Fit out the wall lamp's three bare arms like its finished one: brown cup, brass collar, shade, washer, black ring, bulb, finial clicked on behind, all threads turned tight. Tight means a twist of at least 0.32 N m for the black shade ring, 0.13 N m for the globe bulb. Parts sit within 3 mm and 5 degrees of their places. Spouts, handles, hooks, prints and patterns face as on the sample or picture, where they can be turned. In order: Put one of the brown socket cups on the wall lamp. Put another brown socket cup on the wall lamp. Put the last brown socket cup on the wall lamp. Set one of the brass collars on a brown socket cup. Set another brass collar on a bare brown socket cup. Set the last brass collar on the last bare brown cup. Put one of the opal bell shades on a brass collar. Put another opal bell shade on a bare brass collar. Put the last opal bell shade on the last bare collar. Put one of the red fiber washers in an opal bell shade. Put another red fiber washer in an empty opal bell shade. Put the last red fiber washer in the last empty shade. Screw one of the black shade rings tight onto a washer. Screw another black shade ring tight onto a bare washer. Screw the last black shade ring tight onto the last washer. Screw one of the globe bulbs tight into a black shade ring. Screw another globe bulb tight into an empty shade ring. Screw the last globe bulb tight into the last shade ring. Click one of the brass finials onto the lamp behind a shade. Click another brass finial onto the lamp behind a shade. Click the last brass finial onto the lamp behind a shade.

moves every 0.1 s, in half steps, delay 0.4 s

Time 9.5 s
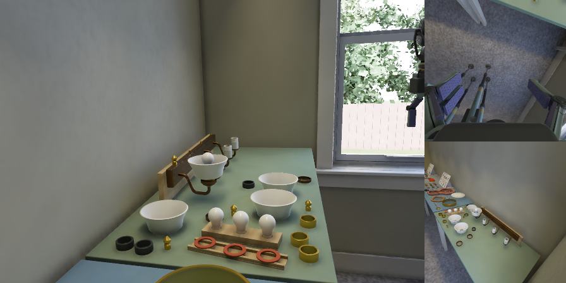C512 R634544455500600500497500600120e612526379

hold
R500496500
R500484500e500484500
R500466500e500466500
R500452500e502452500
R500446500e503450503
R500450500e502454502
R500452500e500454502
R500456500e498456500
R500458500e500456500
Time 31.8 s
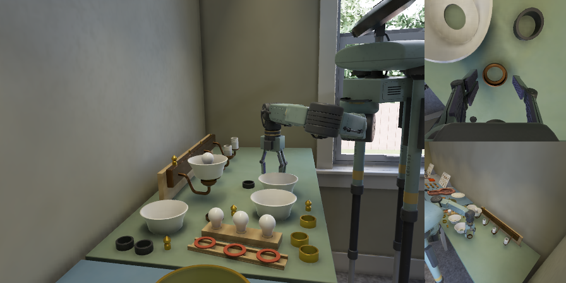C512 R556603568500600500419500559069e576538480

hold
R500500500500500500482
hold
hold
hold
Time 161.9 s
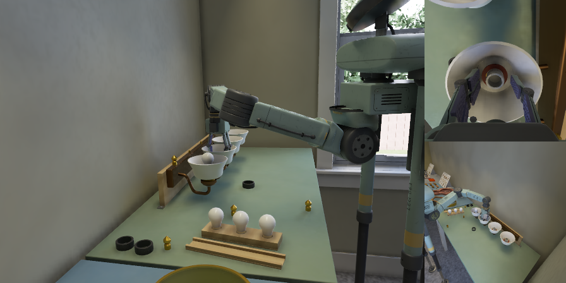C512 R502581571500600500410500544062e516526482

R459466405500464500500e508508428
R455482398498462500500e513512423
R453490396498460498500
R456494394498460500500
R455496396500460500500
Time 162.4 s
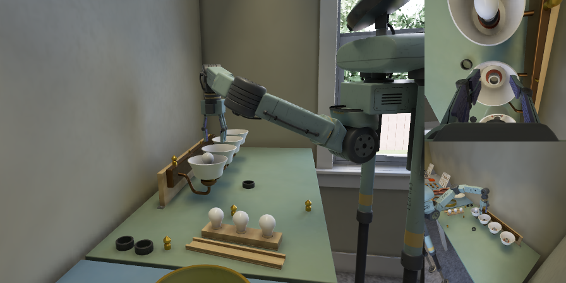C512 R497562559500600501404499529059e520518475

R455498396500460500500
R453500396500460500500
R455500396498462500500
R455498396498460500500
R455498396498460500500
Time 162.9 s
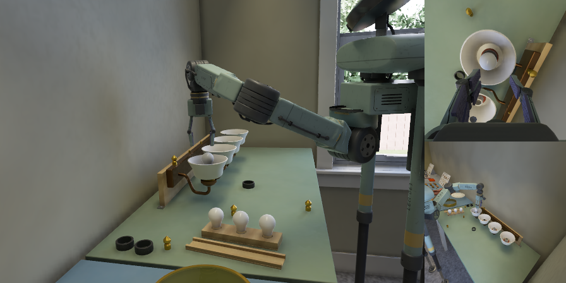C512 R485560532500600501400500494059e525519455

R454498394500460500500
R454500394500460500500
R454500394498460502500
R455500396498460502500
R455500396500460500500
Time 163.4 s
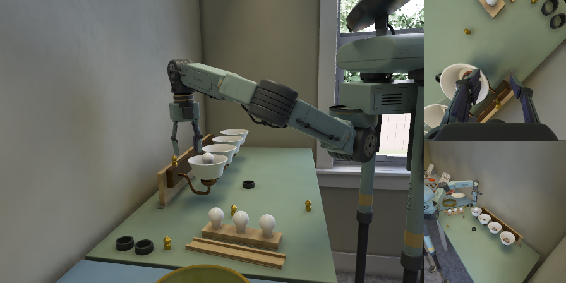C512 R474560505500600500409500460059e533520442

R454506394500460500500
R454516394498460500500
R456530400498462502500
R459546405500464502500
R463564416500468502500
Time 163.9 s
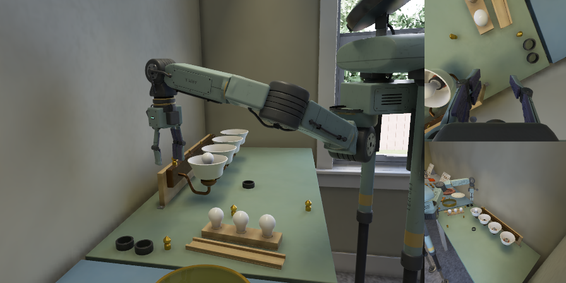C512 R462560478500600501429501430059e538521434

R467580427498472500500
R474594443498478500500e499534487
R481606457500484502500
R488606473500490502500
R493598484500494502500
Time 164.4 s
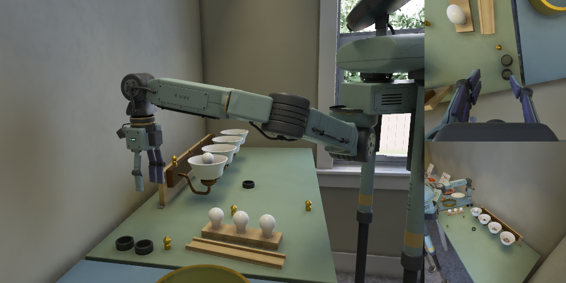C512 R452571454500600501454501411059e538526431

R497570495
R500544498
R500520502
R500508500
hold
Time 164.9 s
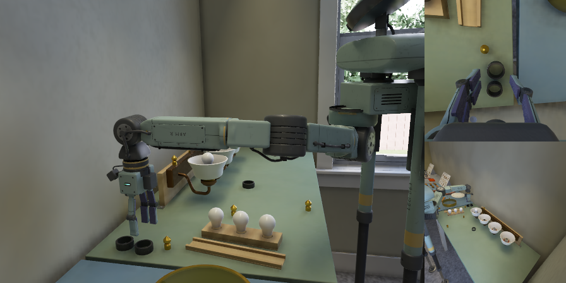C512 R448596445500600500464500407059e537537428

R500500500
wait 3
R500508500
R498516500
R498526500
R500532500
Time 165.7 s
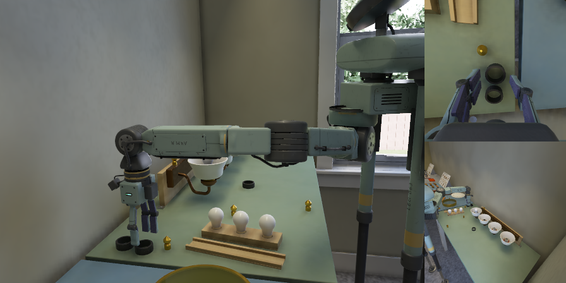C512 R448600445500600500464500407059e537540426

R502530500
R500522500
hold
R500504500
hold
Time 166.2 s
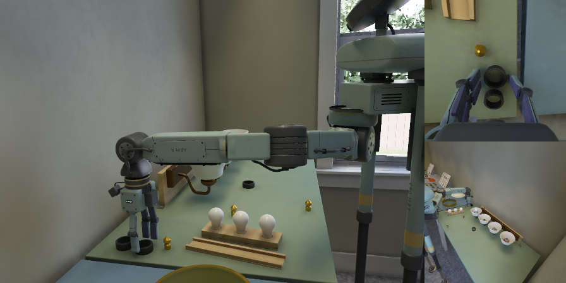C512 R448606445500600500464500407059e537542426

R500500500500500500482
hold
hold
hold
hold
hold
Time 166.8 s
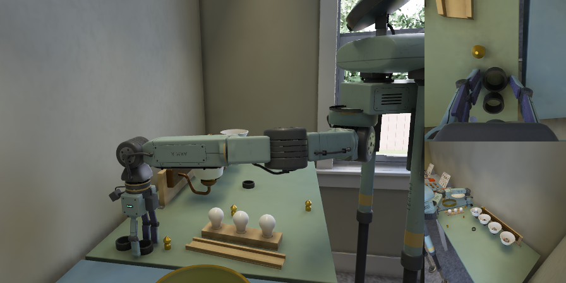C512 R448608445500600500464500407057e537544426

hold
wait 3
R500486500
R502468502500498500500
R504436509500496500500
R508414518500492500500
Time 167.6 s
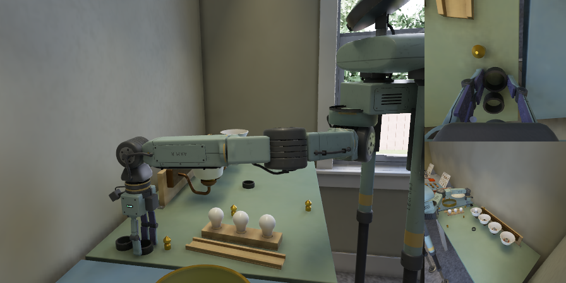C512 R448608445500600500464500407046e536544426

R515400534500488500500
R522400550500482498500
R529408566500476498500
R534420579500470498500
R537434590500466500500
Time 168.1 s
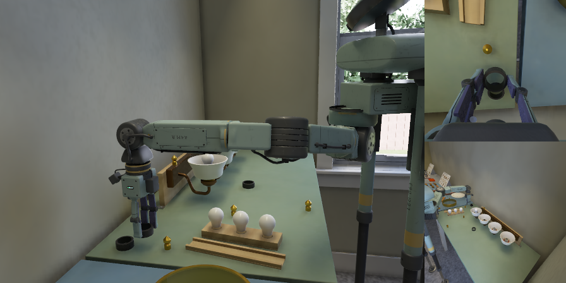C512 R449594448499600500468500405046e537538427

R541446595500464500500
R543458602500462498500e498474518
R544464606500460498500e489488520
R545472604500460498500e489486522
R545474604502460498500e484488525
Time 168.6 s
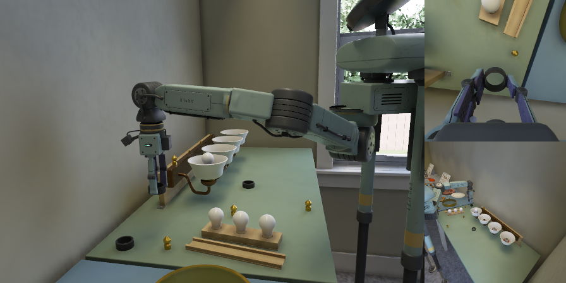C512 R457573467499600500492500400046e539524430

R547474604502460498500e479494528
R546474606500460500500e478492536
R546474608500460500500e470498543
R544474606500460500500e473492547
R545474604502460498500e476484552
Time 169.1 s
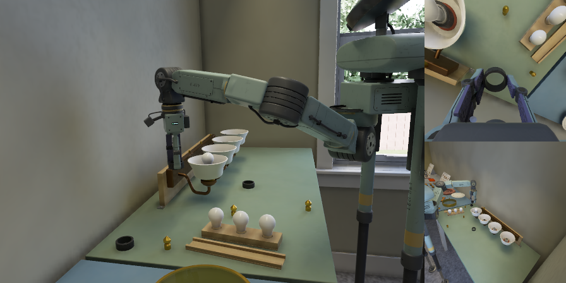C512 R469565493500600500527500404046e538519436

R544474606502460498500e471490557
R546474608502458500500e472490563
R545476604500460500500e471496567
R546478606500460500500e471496574
R546484608500458500500e477490577
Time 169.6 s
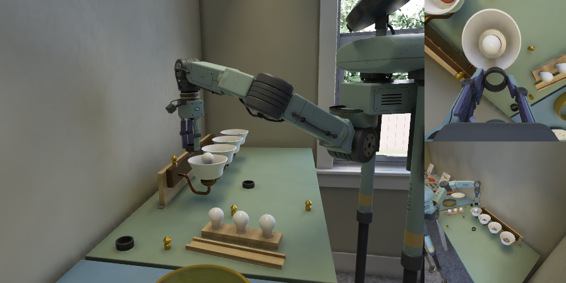C512 R480558521500600500559500419046e531516447

R546498608500458500500e478498579
R545510604502460500500e477510577
R542534599502462498500e478516571
R537556584502466500500e483514558
R529578564502476500500
